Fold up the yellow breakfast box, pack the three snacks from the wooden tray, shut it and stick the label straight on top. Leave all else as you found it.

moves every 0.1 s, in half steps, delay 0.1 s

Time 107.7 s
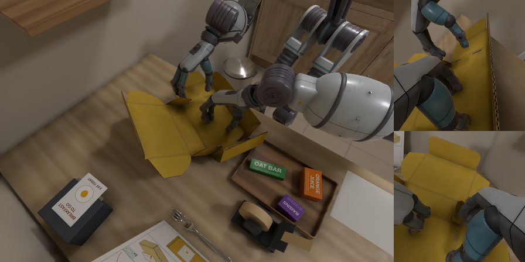C557 R500636383505596474409493459081t521508653i530608655m506609655e554637506 L520643354483597482582503442055t522480653i530405655m506403655e654588306

R484510607t500510500i500491500m500490500
R484510620t500511500i500489500m500489500e510474625
R504510601501500498500t500509500i500489500m500494500e519474611
R541510570t501507499i500495499m500497499 Li502486501
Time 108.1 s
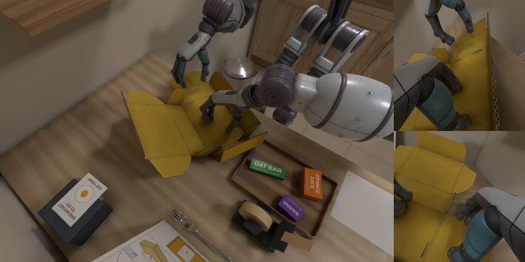C557 R498637402505596474409494459061t521518653i530599655m506598655e557634525 L520643354483597482582503442055t522480653i530405655m506403655e654588306

R570510542t500497500i500499500m500499500 Lt501504501i502485501
R581510534t500499500i500499500m500496500
R575510510t500502500i500498500m500499500
R560508469t501518498i500489499m500495499
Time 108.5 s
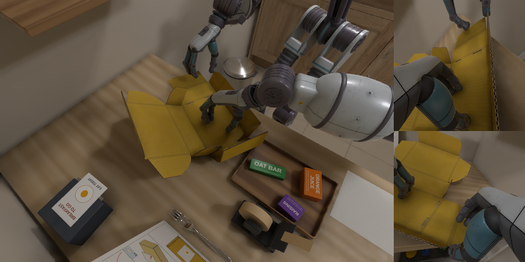C557 R510638414506596474409494459053t521521653i530594655m506594654e568631540 L520643354483597482582503443055t522479653i530405655m506403655e654588306

R518502438t500500501i500499500m500499500 Lt501504500i502485500
R456494435t500501500i499500500m500499500e450518427 Lt501504500
R427486444t499493501i500505501 Li502485500
R436480449t500497500
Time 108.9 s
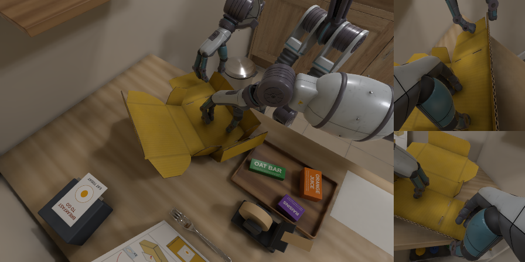C557 R515638406505596474409494459044t521527653i530589654m506591654e569635530 L521643353484597482582503443055t521479653i530404654m506403655e654588306

R465482445
R485486435
R501498432 Li502484501
R511510434t502502500
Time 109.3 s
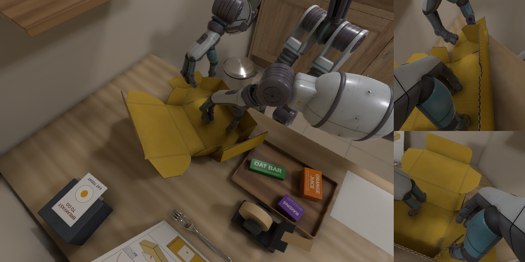C557 R506634394506596474409495458049t520523653i530592655m506591654e560637516 L520643354484597481582503443056t521481653i530404654m506403655e654588306

R519520443
R523526453e513508469
R530528464t502501500e518506481
R535526474
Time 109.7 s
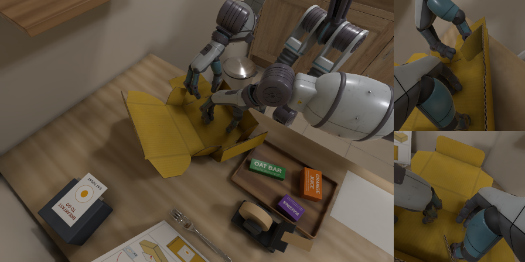C557 R510637383506597475409495458047t521525653i530592655m506591654e562639506 L520643354484597481582503443056t522480653i530404654m506403655e654588306

R525510484 Li502484502
R502486494
R488450504t501499500e467494486
R490416511501500498500e444488478 Lt500501500
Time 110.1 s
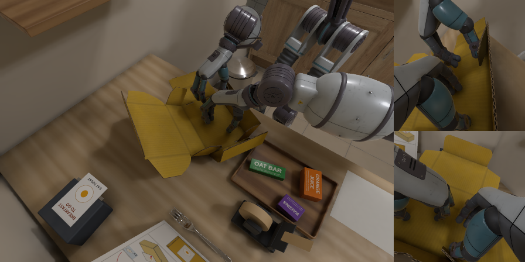C557 R515638379506596474409494459046t522525653i530592655m506591654e564639503 L521643354483597482582503443058t522482653i530404655m506403655e654588306

R482410532e444488490
R461436560t500499500e457488525 Li502484500
R455470565t499499500 Lt501500500
R470490536 Lt501500500
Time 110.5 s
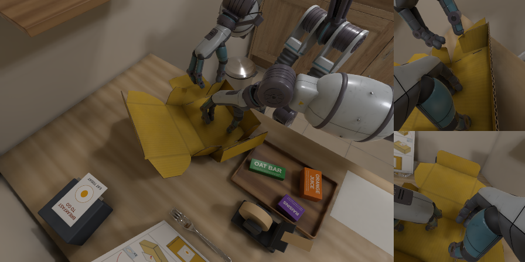C557 R511622386506596474409494459047t523524653i530592655m506591654e555637503 L521643353483597482582504443058t522482653i530404655m506403655e655587306

Rt499500500 Lt500499500
R495504496
Lt500498500
Lt500498500
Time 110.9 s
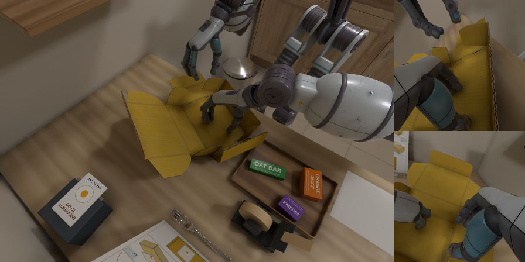C557 R508620391506596474409495459047t522524653i530592655m506591654e553636506 L521643353483597482582503443058t521482653i530404655m506403655e655588306

hold
R481510512502492507500t500497500i500503499m500504500 L498534499t500498500
R453524536503478520500t500493500i500507499m500507500 L498536499t500497500i502485500
R428538559504466531500t500493500i500507500m500507500 L497540501
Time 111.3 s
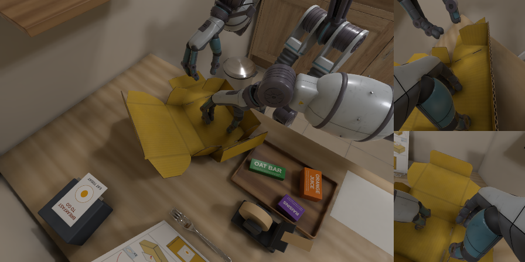C557 R507621392505597475410493457049t522524653i530592655m506592654e552636508 L521643353483597482582504443058t521482653i530403655m506403655e655588306

R418542568504462536500e455442658 L497542501
R418542568504462536500e456428656 L497544501
R419544564504462536500e459418647 Lt501496500
R423550559504468531500e469420627 Li503485501
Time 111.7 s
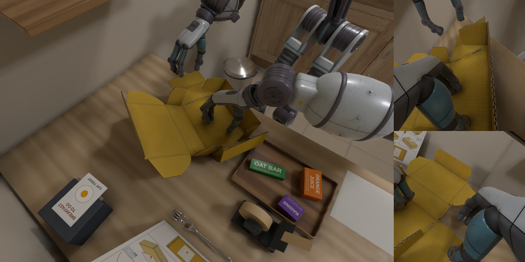C557 R492628405488597478428476435062t521517653i530599655m506599654e543625537 L521643354484597481582503443058t521482653i529404654m506403655e654588306

R431562554503476522500 Lt502495500
R492502497500500500500 L494504498500500500500
Li504487501
Li502495500
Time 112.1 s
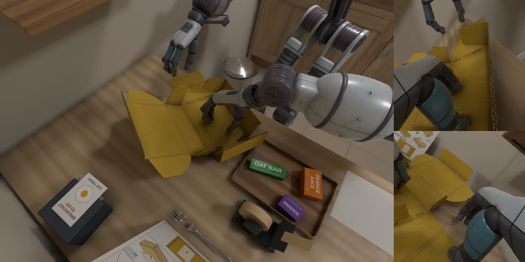C557 R485632410480595477438470428062t521517653i530599655m506599654e540618549 L521643354483597482582503443059t521479653i530396655m506403655e655588306

Lt500501500i498510500
Li497513500
R496502501 Li498513499 B500500500
Re513510492 Li499510499
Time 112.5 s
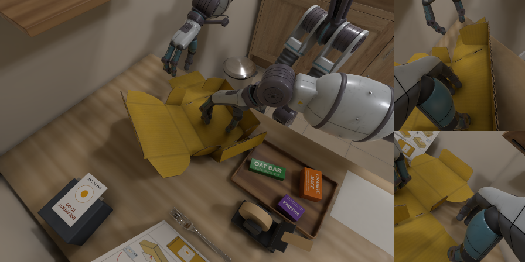C557 R485632409480595477438470428062t521517653i530599655m506599654e540618549 L520643353483597482582504443058t522479653i530398655m506403655e654588306

Re524518487
Re529522485 Li500501500
R502504501 Lt500499500
hold
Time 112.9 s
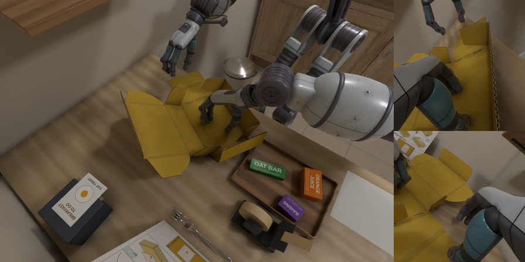C557 R484632410480595477438470428062t521517653i530599655m506599654e543621546 L519643354483597482582503443055t521481653i529406654m506403655e654588306

Li501499500
hold
R498500499 Li501499500
R498500499 Li500498500
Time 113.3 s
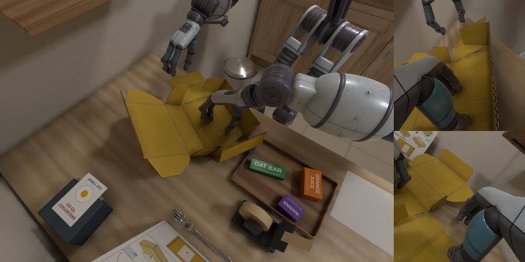C557 R484632410480595477438470428062t521517653i530599655m506599654e544621546 L520643354483597482582503443055t521480653i530406654m506403655e654588306

R496500501 L499504502 B499502499
R492502504 L495504502 B498504499
R490502503 L492504504 B497507498
R488502504500498500500 L490504505501498498500i501498501 B496508498
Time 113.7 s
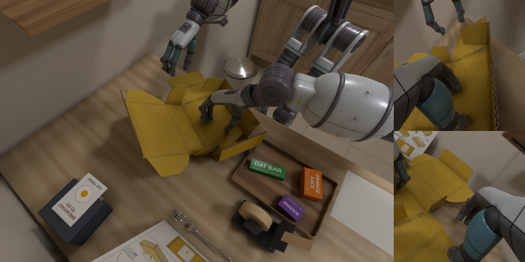C557 R484632410480595477438470428062t521517653i530599655m506599654e544621546 L520643354483597482582503443055t521479653i530405654m506403655e654588306

R484502503 L487504506 B495510497
R481500506 L485504507500498500500t500501501 B495511497
R479500505 L482506509t500501500 B494512496
R478500507500498500500 L480506508i500499500 B494513496
